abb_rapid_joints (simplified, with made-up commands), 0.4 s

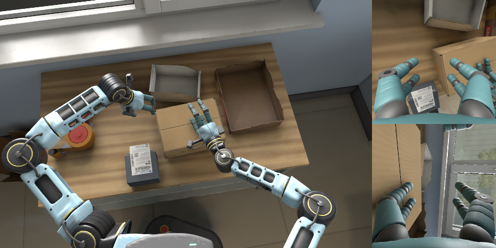R joints 82 25 -104 103 -11 -35 99, 561 106 160, 70 68 -21, 15 15 98, 79, tips 19 -47 132, 19 48 131, -19 48 131, -19 -47 131. L joints 119 67 -118 101 -74 70 -40, 510 297 162, 20 -23 -95, 31 -91 28, 58, tips 19 37 131, 19 -37 131, -19 -38 130, -19 37 132. Torso joints 605. Base. Camera 143 7 1156, 34 11 -93, 33 -95 0
T_ROB_R: MoveAbsJ [82.2,25.0,-103.8,102.6,-11.0,-35.0,98.8], v10, fine, tool0;
T_ROB_R: g_MoveTo 78.8;
T_ROB_R: Set_thumb [18.5,-47.3,131.7];
T_ROB_R: Set_index [18.6,47.7,131.1];
T_ROB_R: Set_middle [-18.6,47.6,131.2];
T_ROB_R: Set_ring [-18.6,-47.1,131.3];
T_ROB_L: MoveAbsJ [119.1,67.2,-118.3,101.0,-73.7,70.1,-40.3], v10, fine, tool0;
T_ROB_L: g_MoveTo 58.1;
T_ROB_L: Set_thumb [18.6,37.2,131.0];
T_ROB_L: Set_index [18.6,-37.1,131.0];
T_ROB_L: Set_middle [-18.6,-37.8,130.2];
T_ROB_L: Set_ring [-18.6,36.7,131.8];
Set_torso [605.4];
Set_base [0.0,0.0,0.0];

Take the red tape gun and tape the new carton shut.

T_ROB_R: MoveAbsJ [81.8,24.8,-103.7,102.4,-11.4,-35.1,98.9], v10, fine, tool0;
T_ROB_R: g_MoveTo 83.1;
T_ROB_R: Set_thumb [18.6,-50.7,131.3];
T_ROB_R: Set_index [18.6,47.9,131.1];
T_ROB_R: Set_middle [-18.6,47.8,131.1];
T_ROB_R: Set_ring [-18.6,-51.8,130.2];
T_ROB_L: MoveAbsJ [118.3,65.0,-122.2,77.5,-69.4,88.7,-73.3], v300, fine, tool0;
T_ROB_L: g_MoveTo 53.4;
T_ROB_L: Set_thumb [18.6,35.0,131.1];
T_ROB_L: Set_index [18.6,-34.8,131.1];
T_ROB_L: Set_middle [-18.6,-34.9,130.6];
T_ROB_L: Set_ring [-18.6,35.0,131.4];
